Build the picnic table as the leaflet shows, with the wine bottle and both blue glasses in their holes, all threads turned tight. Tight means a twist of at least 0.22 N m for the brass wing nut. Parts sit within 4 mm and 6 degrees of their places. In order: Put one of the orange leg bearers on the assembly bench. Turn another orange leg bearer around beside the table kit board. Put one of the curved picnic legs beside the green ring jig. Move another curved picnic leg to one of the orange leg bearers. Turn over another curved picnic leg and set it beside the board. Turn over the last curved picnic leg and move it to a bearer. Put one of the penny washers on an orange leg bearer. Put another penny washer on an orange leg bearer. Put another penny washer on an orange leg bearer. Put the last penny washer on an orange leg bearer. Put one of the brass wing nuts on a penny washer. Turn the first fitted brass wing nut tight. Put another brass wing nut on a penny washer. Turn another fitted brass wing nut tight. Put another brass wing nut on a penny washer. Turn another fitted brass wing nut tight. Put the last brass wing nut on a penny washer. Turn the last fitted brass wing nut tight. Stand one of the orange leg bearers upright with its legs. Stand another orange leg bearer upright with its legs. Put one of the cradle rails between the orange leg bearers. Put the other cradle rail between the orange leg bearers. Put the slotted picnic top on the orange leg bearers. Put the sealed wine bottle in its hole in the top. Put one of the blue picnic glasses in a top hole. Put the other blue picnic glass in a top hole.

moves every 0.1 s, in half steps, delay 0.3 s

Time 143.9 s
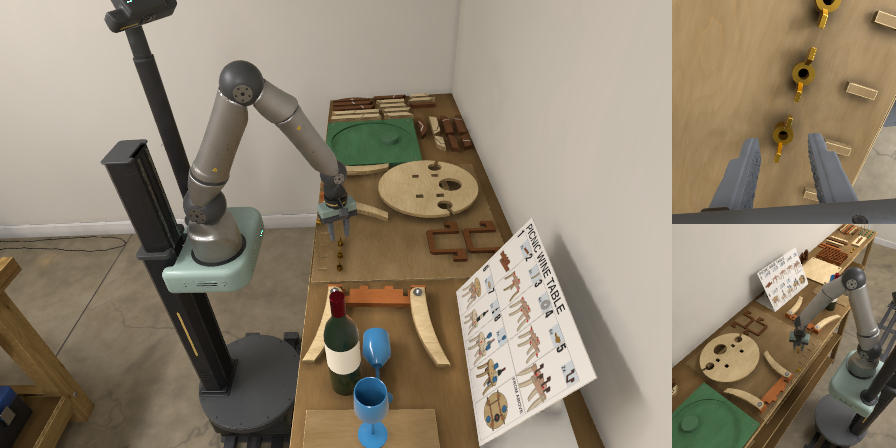C538 R485721516500600500406500465036e439587496

hold
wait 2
R500518500500498500496
R498536499502496501500
R500534500
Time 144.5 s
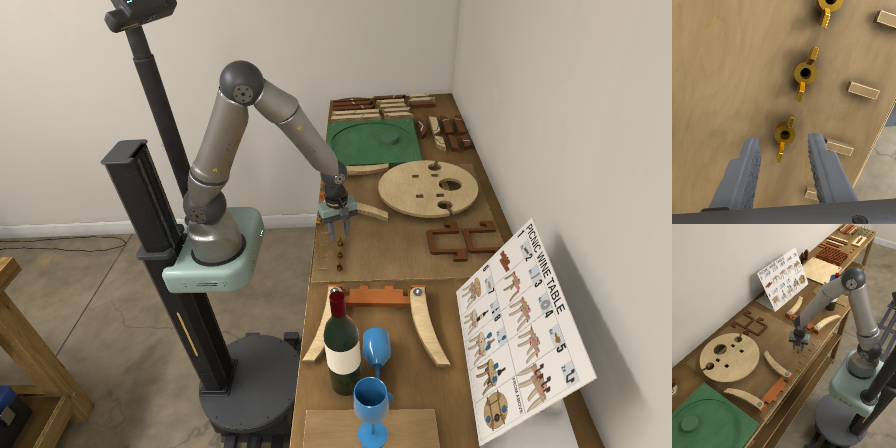C538 R486721516500600500406500465036e439587496

R500522500500500500500
hold
R500504500
hold
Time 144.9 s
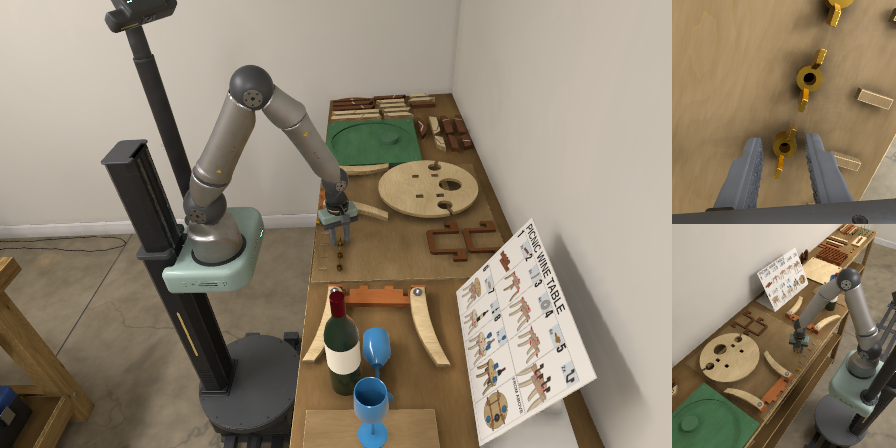C538 R486727516500600500407500464032e444589496

hold
R500498500500500500468
hold
R500500500
hold
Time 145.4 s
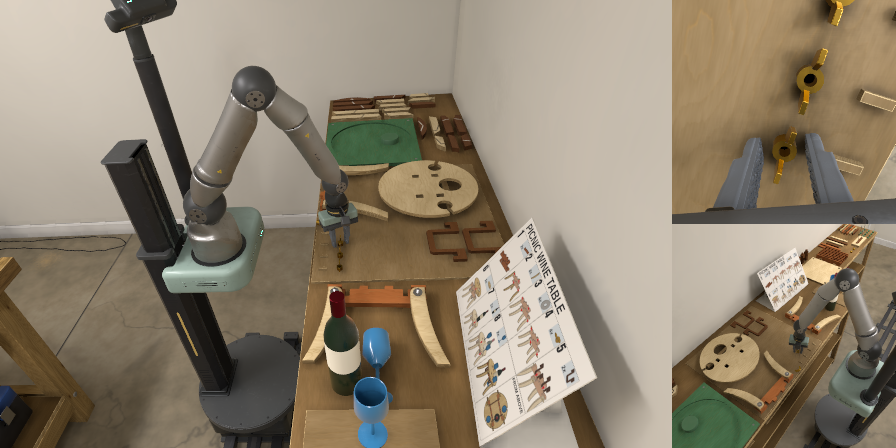C538 R485728516500600500407500464032e446590497

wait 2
R500480500
R502458497
R516456479500494500500
R534464458500486500500
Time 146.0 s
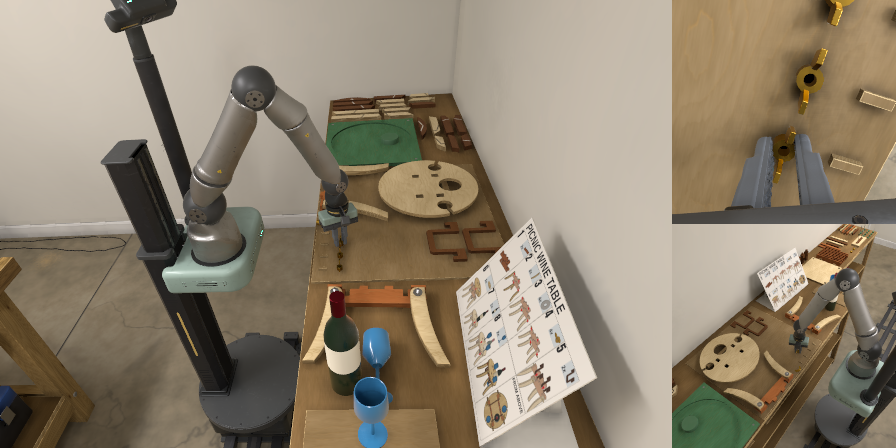C538 R485728516500600500407500464016e445590497

R553478436500478500500
R561488423503474499500
R566494416503472499500
R568494416501472498500
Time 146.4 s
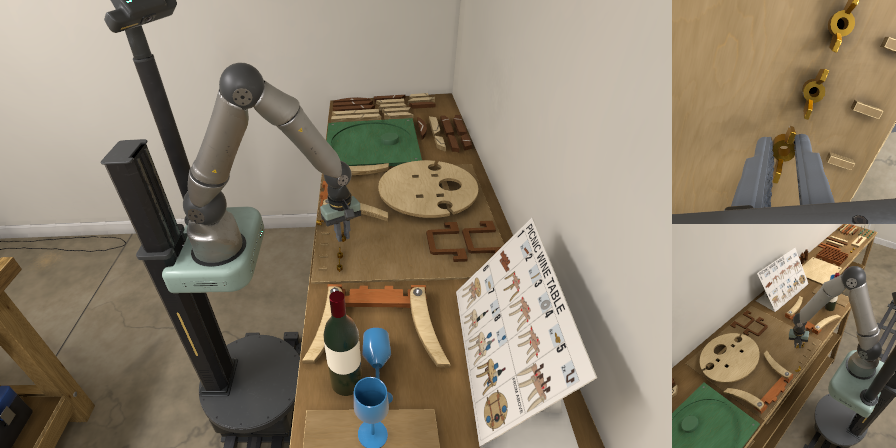C538 R489719512500600500409500459016e440587493

R567494417501472498500
R567494417501472498500
R566492416501472498500
R567492417501474498500
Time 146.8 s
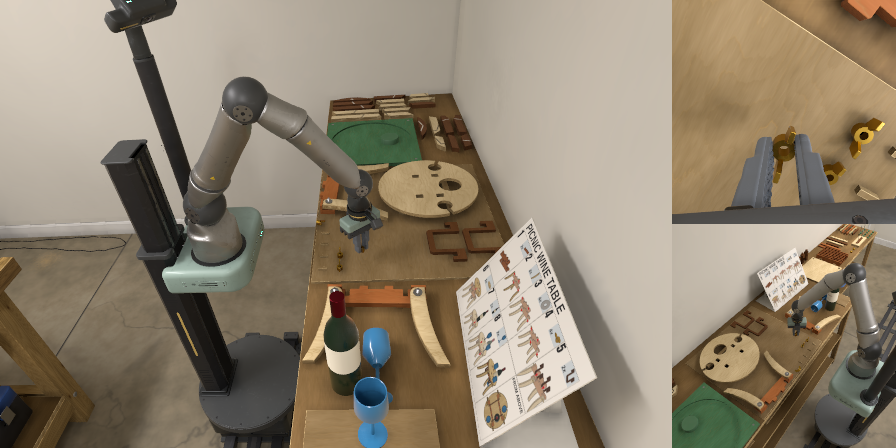C538 R504717494500600502419501441016e444592480

R567494417501474498500
R567494417501472498500
R567494417501472498500
R561494423501474498500
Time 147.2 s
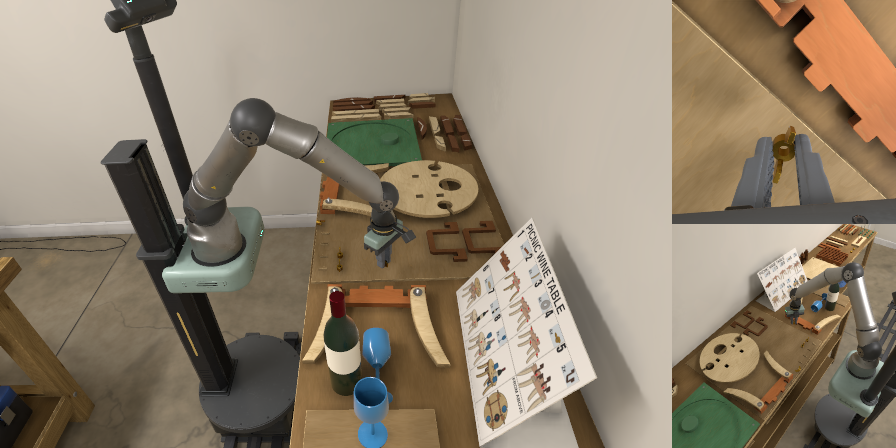C538 R519715476500600503433502425016e449599468

R537496453501484498500
R512498484
R502498501498500499500
hold
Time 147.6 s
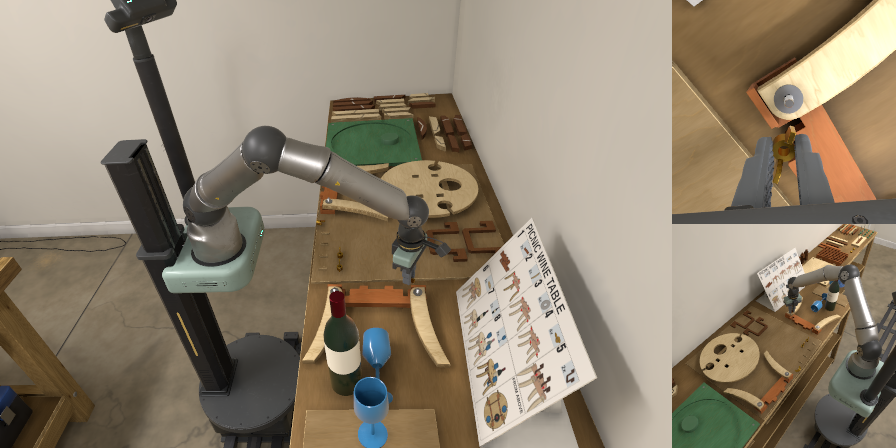C538 R532714460500600504448503414016e455611458

R500502500
R503504499
R507506497
R509506497498500499500
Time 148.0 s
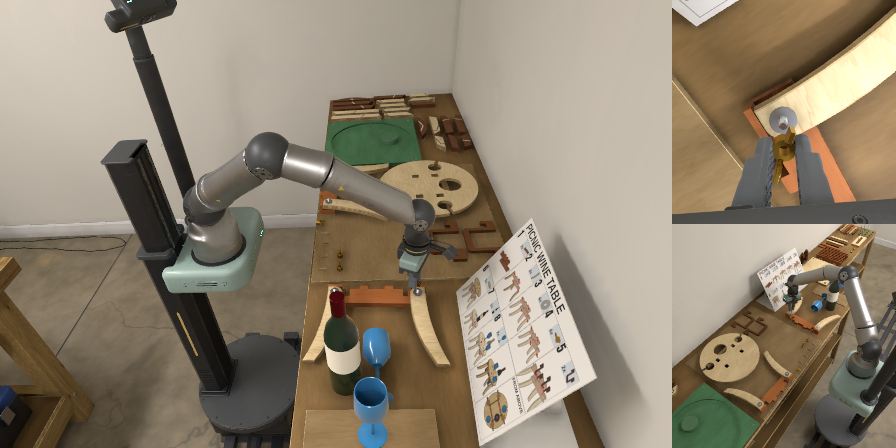C538 R535714456500600504452504412016e455612457

R508506495
R507506497
R504506498
R503506499
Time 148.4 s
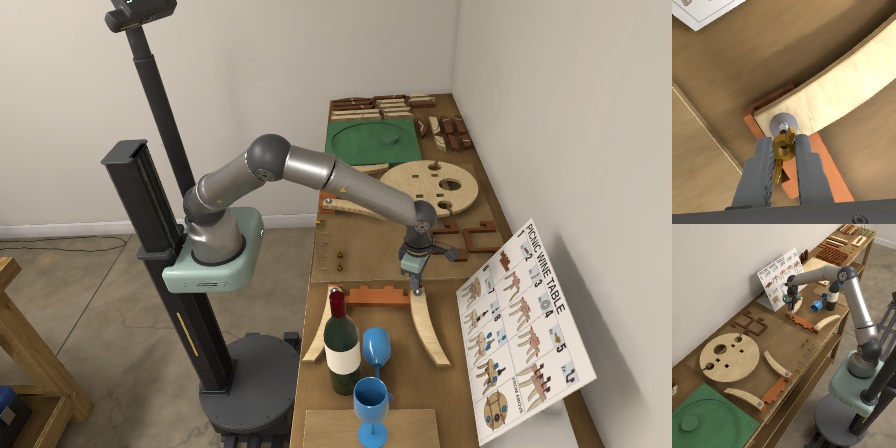C538 R536715455500600504452503412016e457613457

R500506500
R500508500
R500510500
R500510500
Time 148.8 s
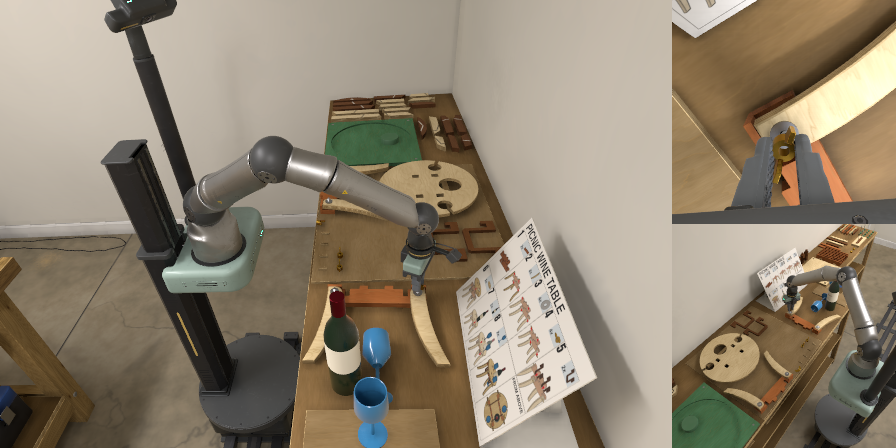C538 R537716455501600503452503412016e457614456

R499510502
R499510502
hold
R500500500
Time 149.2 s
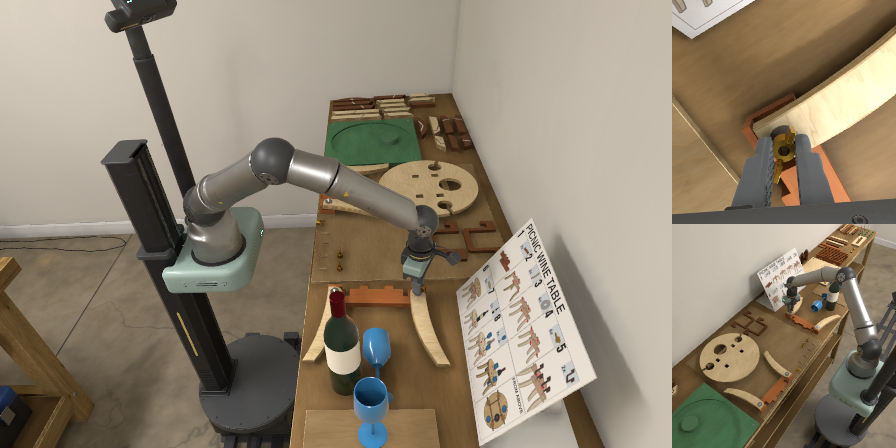C538 R537718455501600503452503412016e458615456

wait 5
R502500501499546502500
R502500501501594503500
R502500501500608504500
R502500501500610504500
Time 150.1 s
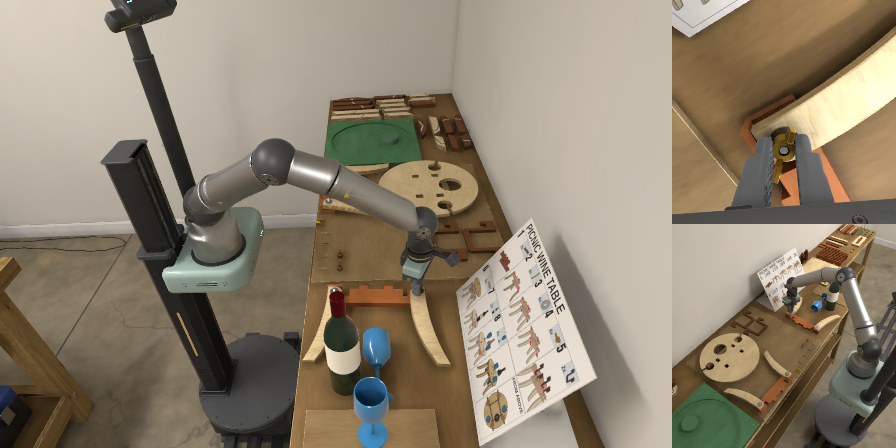C538 R537719455501600503452503412016e458615456

R500500500500612504500
R500500500500610504500
R501500498500610504500
R501500498500610504500
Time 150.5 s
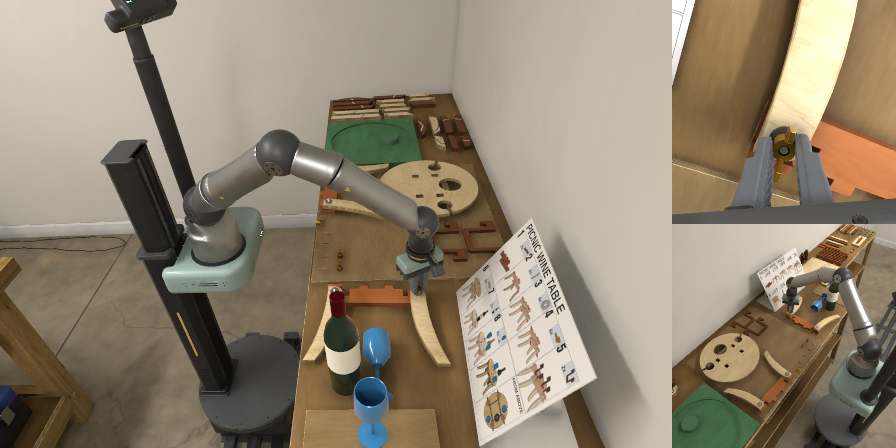C538 R537719455500600503405501470016e461613463

R501500498500610504500
R500500500500610504500
R500500500500610504500
R500500500500612504500
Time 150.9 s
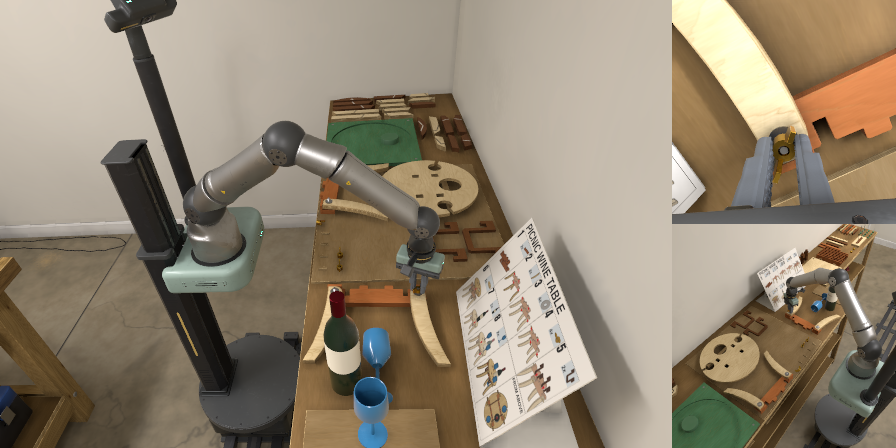C538 R538719455500600504414498552016e463612470

R500500500500610504500
R500500500500610504500
R500500500500610504500
R498500499500610504500
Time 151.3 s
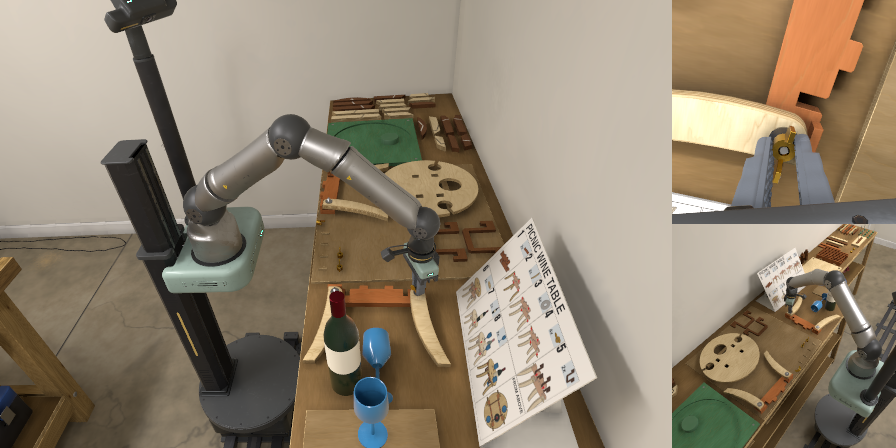C538 R538719455500600504482496598016e466612477

R498500499500610504500
R498500499500610504500
R500500500500610504500
R500500500500612504500
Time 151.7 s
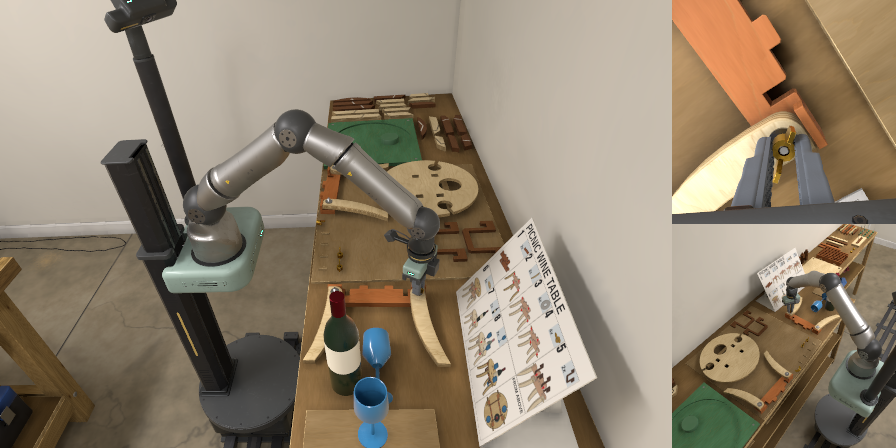C538 R538719455500600504562497579016e468612484

R500500500500610504500
R500500500500610504500
R500500500500610504500
R500500500500610504500
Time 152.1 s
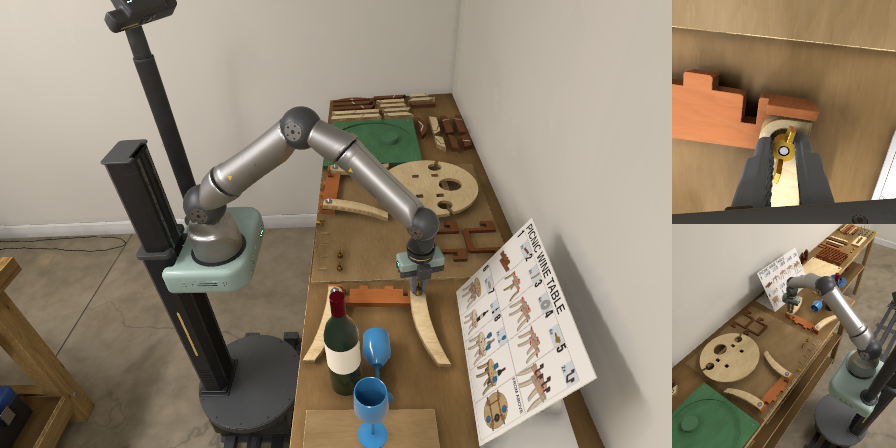C538 R538719455500600504600499505016e470614491

R499500502500610504500
R499500502500610504500
R500500500500612504500
R498500499500604504500
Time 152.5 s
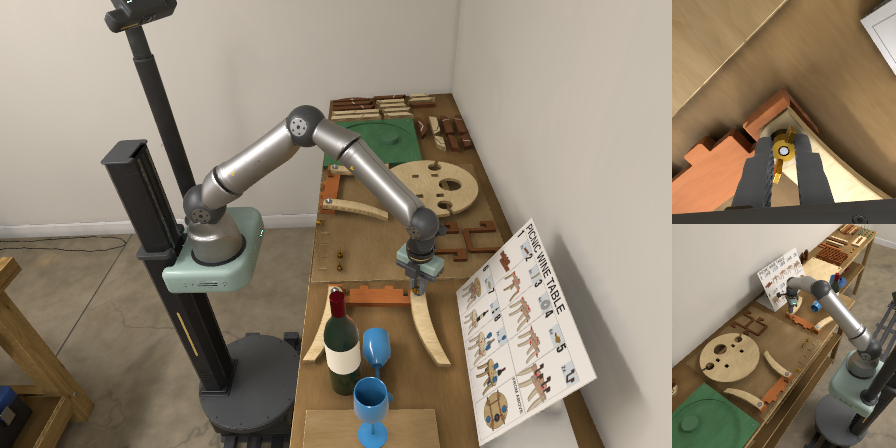C538 R538719455501600504570502429016e473616498

R498500499499564502500e508514524
hold
R500500500
hold
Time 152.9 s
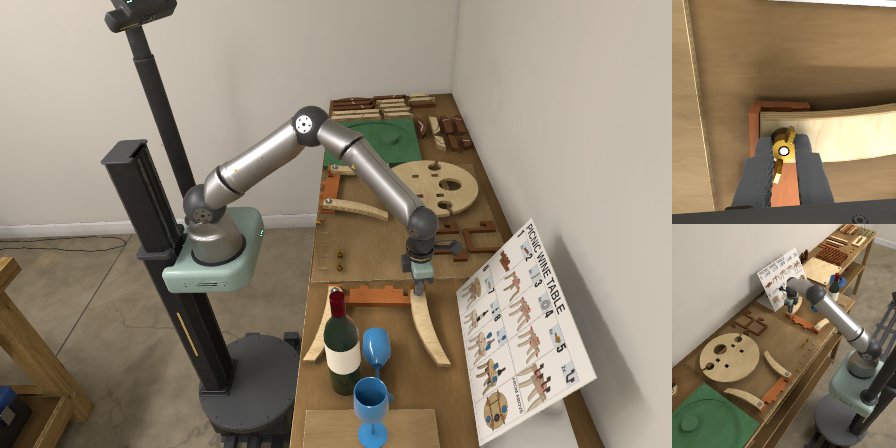C538 R537719455501600504495504400016e475620505

R500500500500500500537
hold
hold
hold
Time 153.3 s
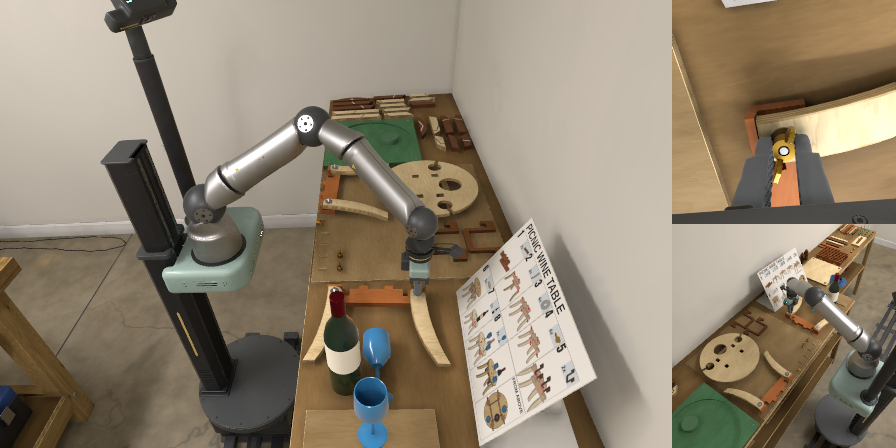C538 R537719455501600503486504401016e476621506

hold
hold
R500500500500494500500
R500500500499454497500
R501500498499412497500
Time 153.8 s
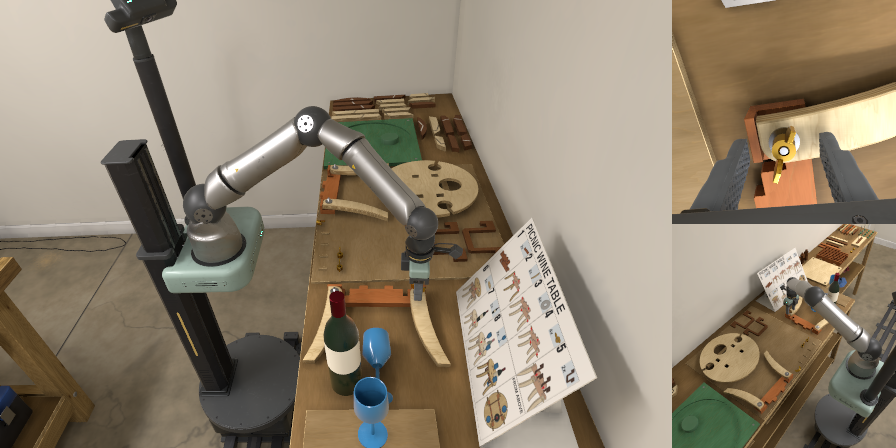C538 R537719455501600504486504401053e476621506

R501500498499394497500
R500500500499390497500
R500498500500390496500
R500500500500390496500
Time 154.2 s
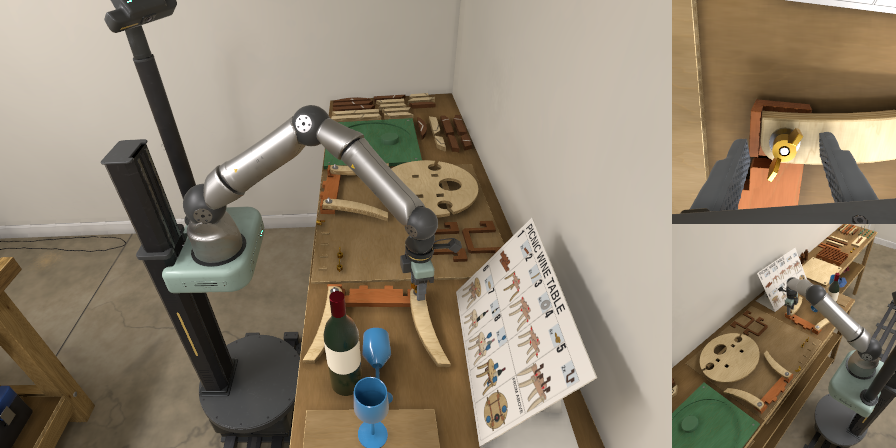C538 R537719455501600503520503402053e475619503

R501500498500390496500
R500500500499390497500
R500500500498390496500
R500500500500390496500
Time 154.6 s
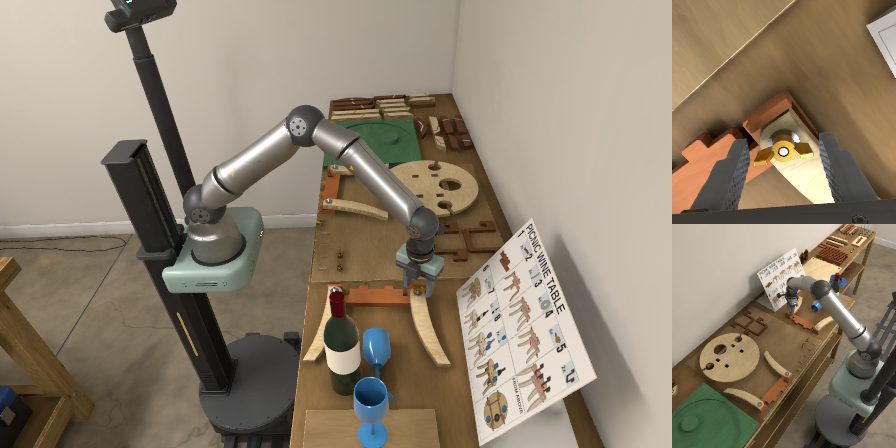C538 R537719455501600504581502441053e472615496

R498500499500390496500
R501500498500390496500
R502500501500390496500
R500500500500390496500
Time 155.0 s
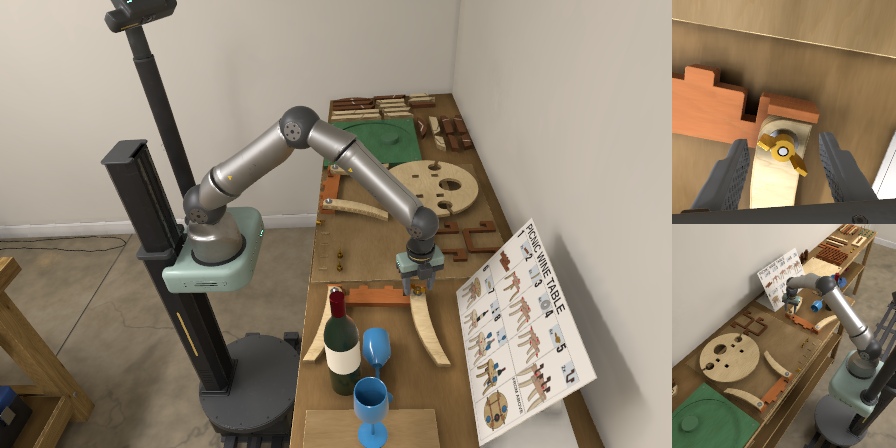C538 R538719455500600504595498532053e470613489

R500500500498390496500
R500500500498390496500
R499502502500390496500
R498500499500390496500
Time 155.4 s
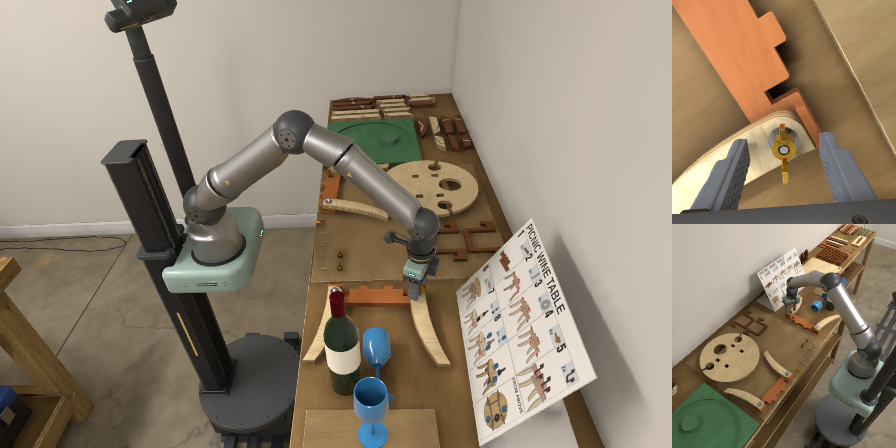C538 R538719455501600504539496592053e467612481

R500500500500390496500
R500500500500390496500
R500500500500390496500
R500500500499390494500
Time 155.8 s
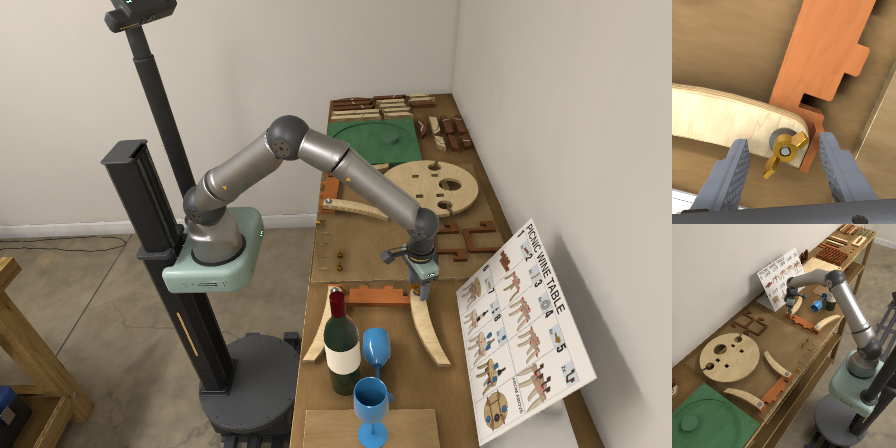C538 R538719455500600504466496594053e464611474

R500500500499390494500
R500500500499392497500
R500500500499392497500
R500502500500398496500
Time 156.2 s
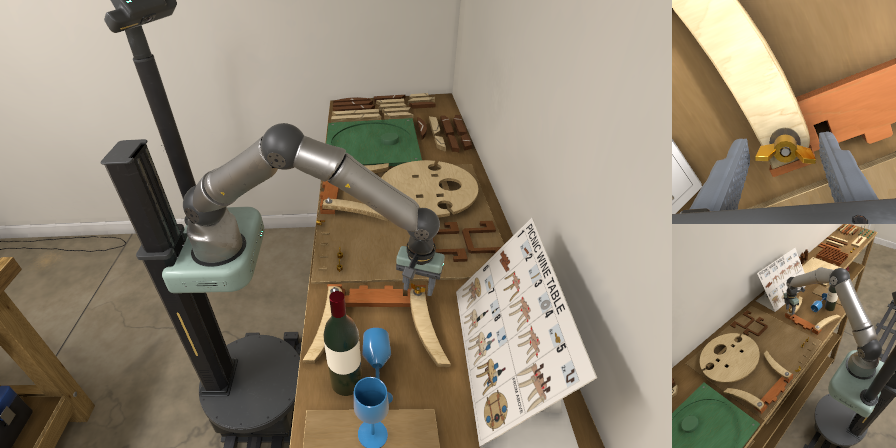C538 R538719455500600504404499527053e462613466

R500500500500436496500
hold
hold
R500500500500500500500
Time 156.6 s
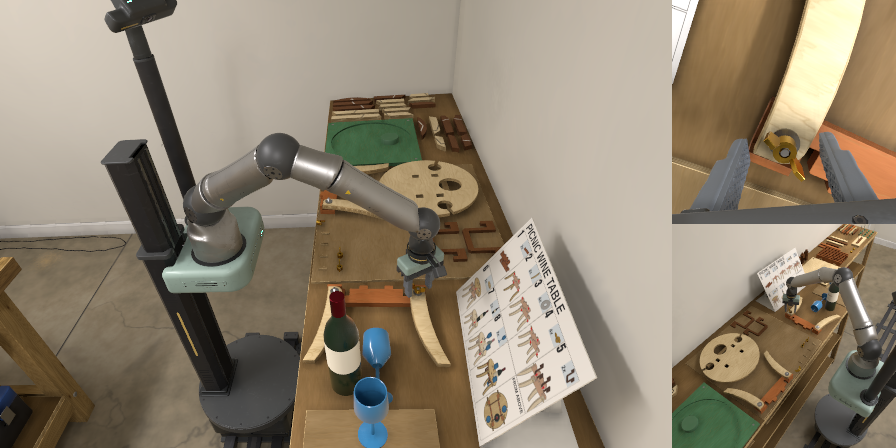C538 R538719455500600504410501457053e460615459

hold
R500500500500500500460
R499500502500500500460
R499500502500500500460
R499500502500500500483
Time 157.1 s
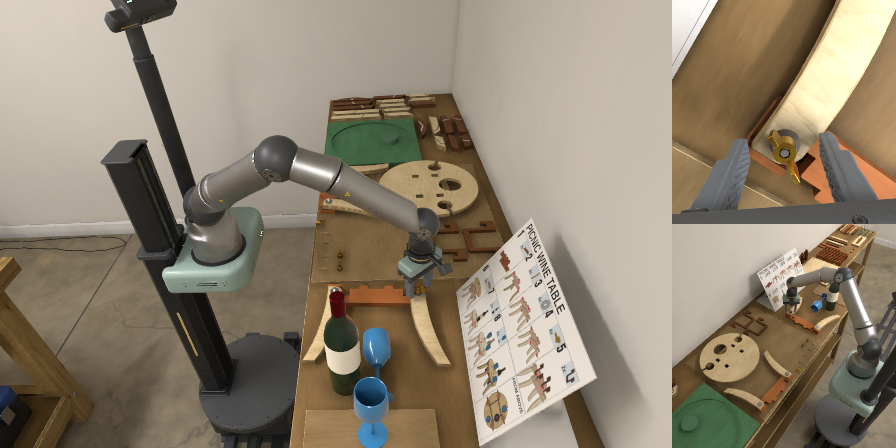C538 R538719455500600504420503440053e460615458

R500500500500506500500
R498500499499546502500
R498500499500588504500
R500500500501608506500
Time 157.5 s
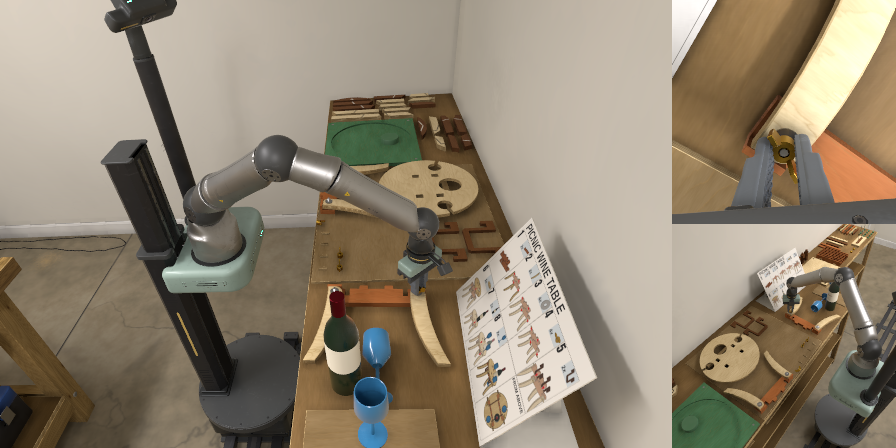C538 R538719455500600504420503440016e459615459

R500500500500610504500e515490540
R500500500500610504500
R500500500501610506500
R500500500501610506500
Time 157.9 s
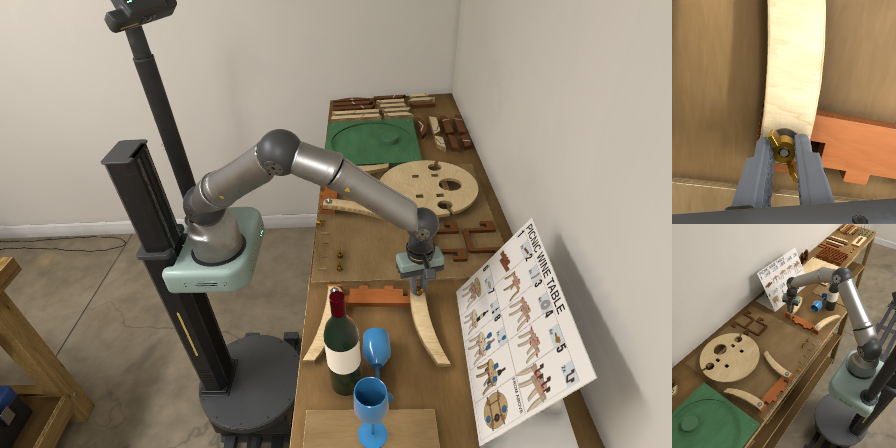C538 R537719455500600504402501481016e461613463

R502500501500610504500
R502502501500610504500
R500500500501610506500
R500500500502612504500
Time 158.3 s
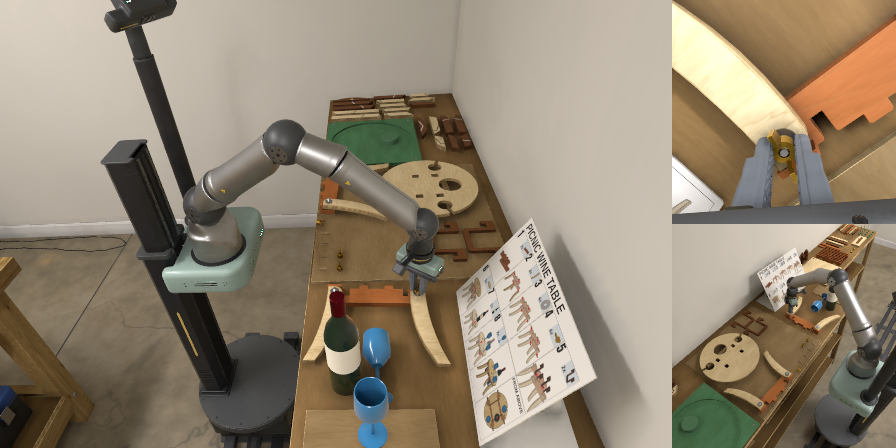C538 R537719455500600504427497569016e464612471

R500502500500610504500
R500502500500610504500
R500500500500610504500
R500500500501610506500
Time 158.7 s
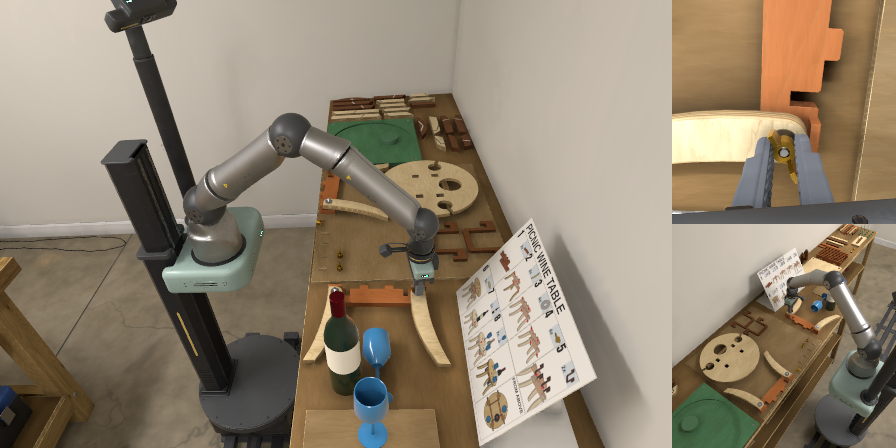C538 R537719455501600505504495600016e466611478

R500500500502610504500
R500502500500610504500
R500502500500610504500
R500502500500610504500
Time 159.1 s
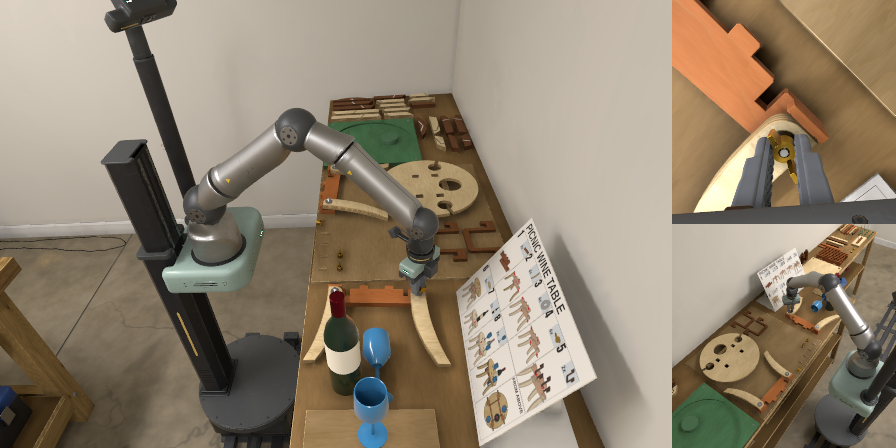C538 R537719455501600504577497563016e469612486

R500500500502610504500
R498500499501610503500
R498502499500610504500
R500502500501610506500
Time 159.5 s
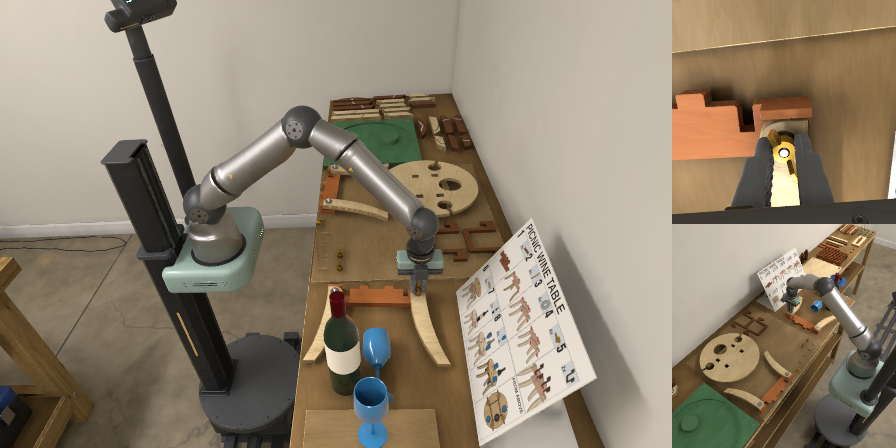C538 R538719455501600504600500495016e471614493

R500500500501612506500e514522537
R500502500500612504500
R499500502500602504500
R500500500501562503500
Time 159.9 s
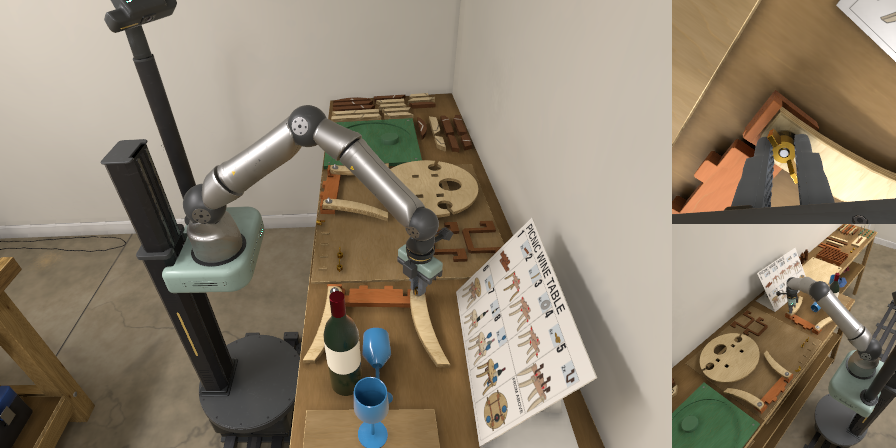C538 R537720455501600504562503422016e474617500

R500500500500522500500
hold
hold
R500500500500500500537
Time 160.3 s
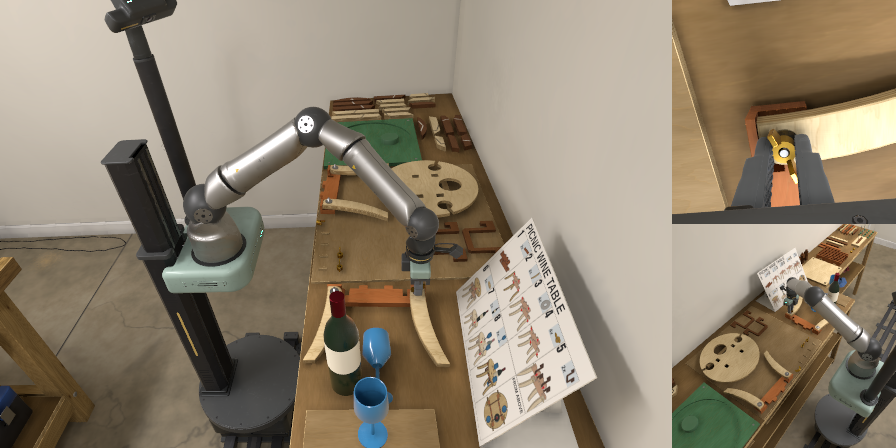C538 R537720455500600504490504401016e476621506

hold
hold
hold
hold
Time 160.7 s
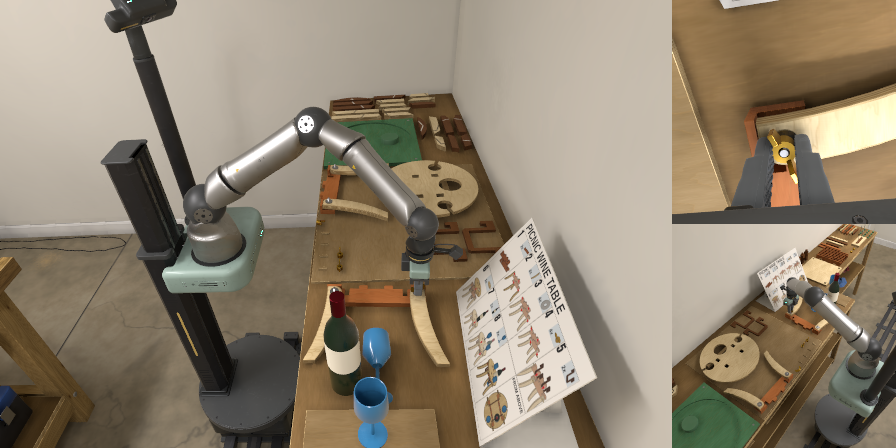C538 R537720455501600504486504401016e476621506

hold
R500500500500492500500
R500500500501452498500
R500500500499410497500
R499500497499394494500
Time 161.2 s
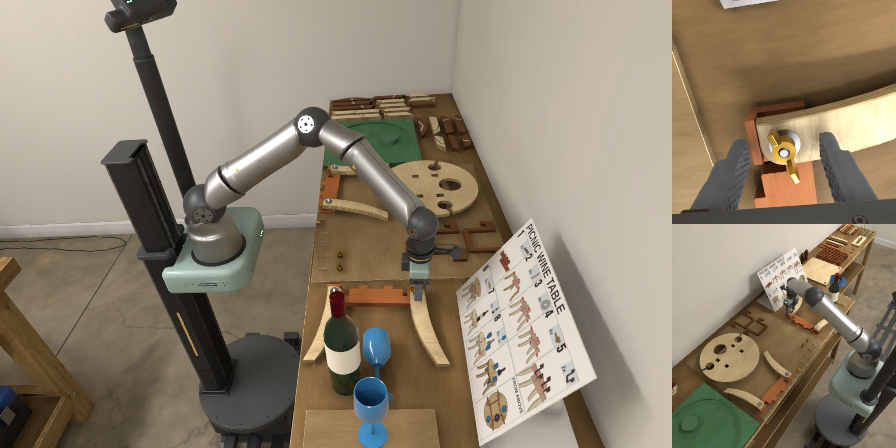C538 R537720455501600504486504401053e476621506

R500500500500390496500
R500500500499388497500
R500500500498390496500
R500500500500390496500
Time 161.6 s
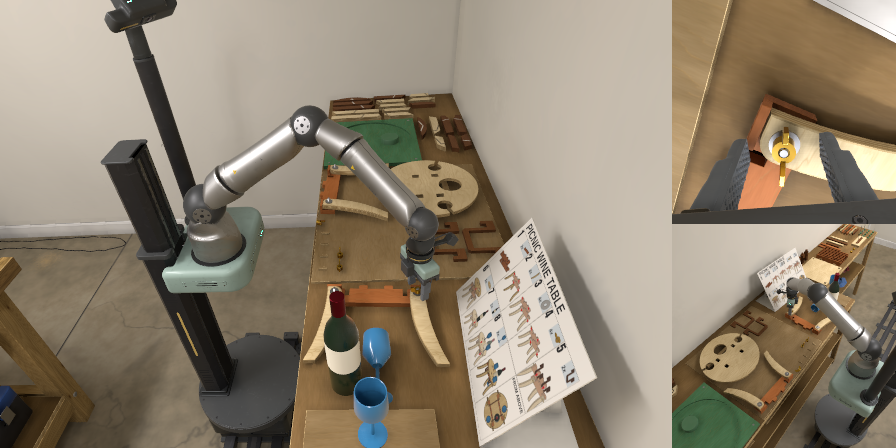C538 R537720455501600504550503414053e474618501

R500500500500388496500
R500500500500390496500
R499498502500390496500
R500500500500390496500
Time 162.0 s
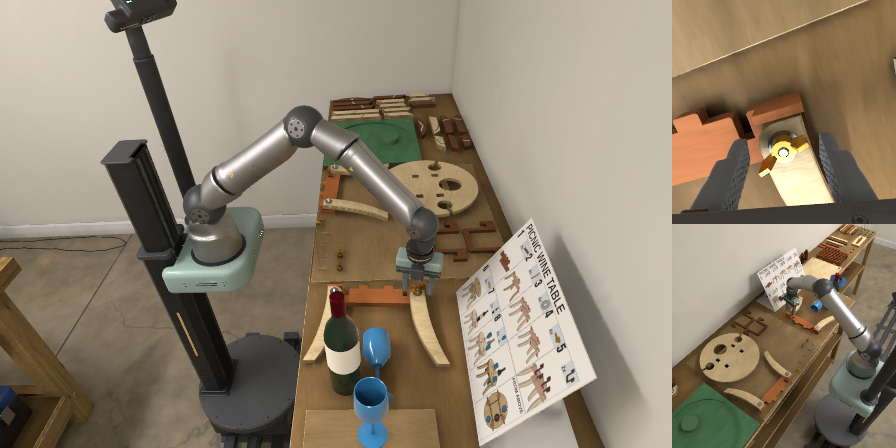C538 R537720455500600504598500481053e472615494

R500500500500388496500
R500500500499390494500
R500500500499390494500
R500500500499390497500
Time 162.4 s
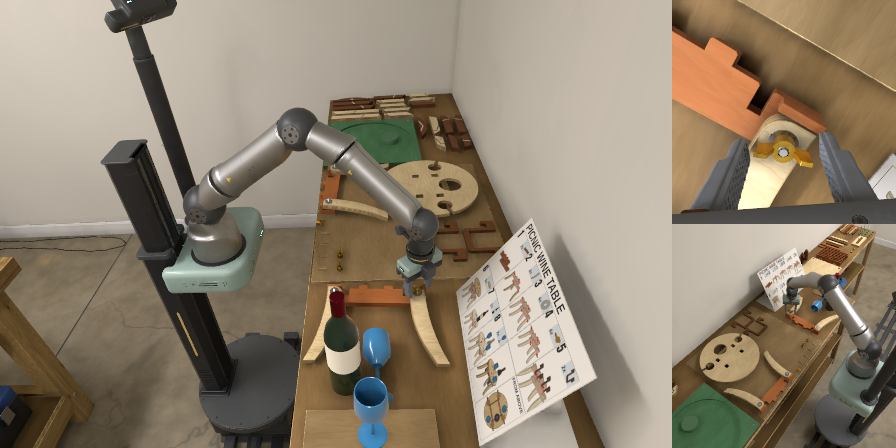C538 R537720455500600505579497561053e469613487

R501500498499390497500
R500500500500390496500
R499500502500390496500
R499500502499388494500
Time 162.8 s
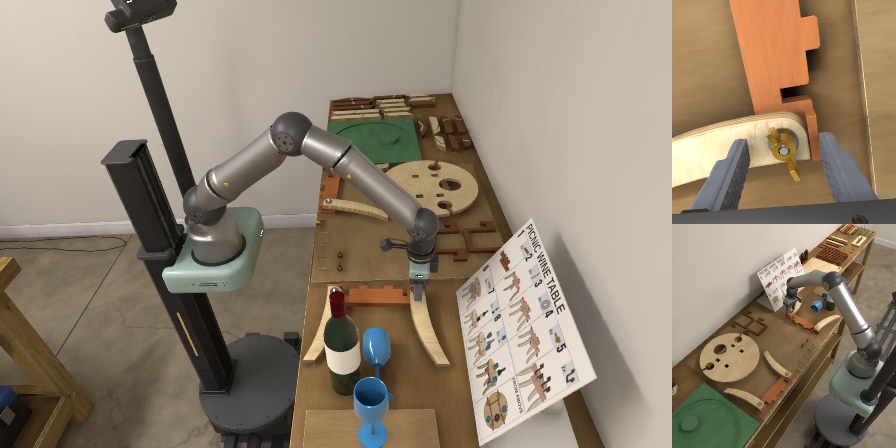C538 R538720455500600504506496600053e466612479

R500502500499388494500
R498500499500390496500
R500500500499390497500
R500500500500390496500e492506476
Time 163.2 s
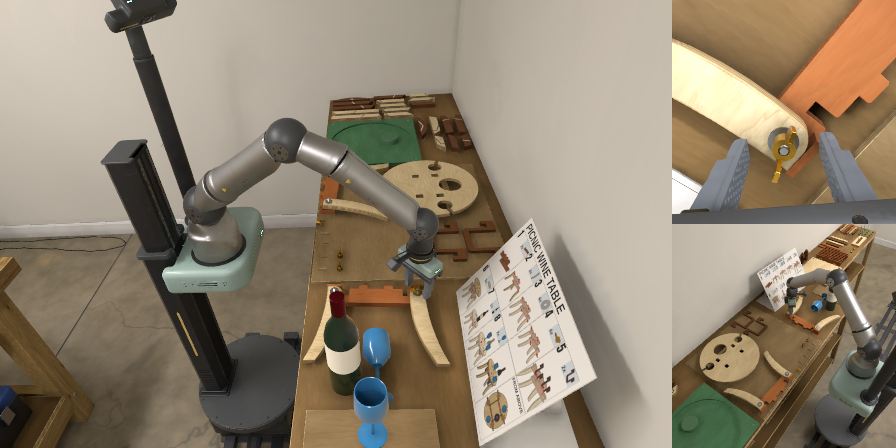C538 R537720455500600504437497577053e464612472

R500500500500398496500
R500500500499436497500
hold
hold
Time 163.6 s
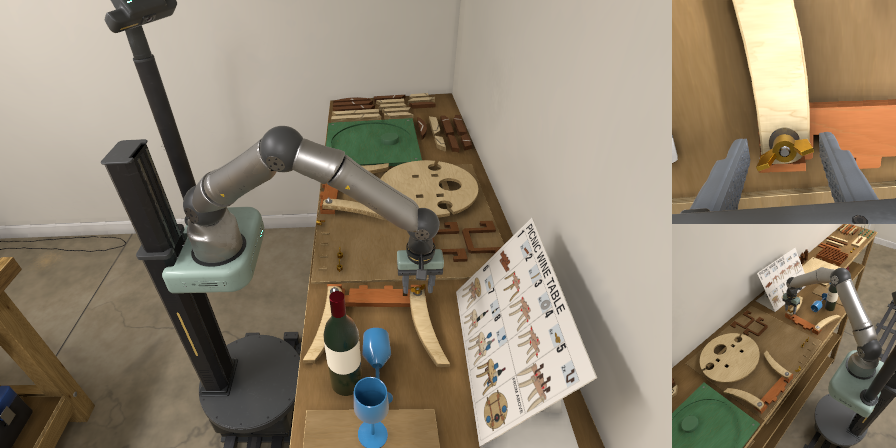C538 R537720455500600504400500494053e462613465

hold
R500500500500500500500
hold
R500500500500500500460
R500500500501502498460
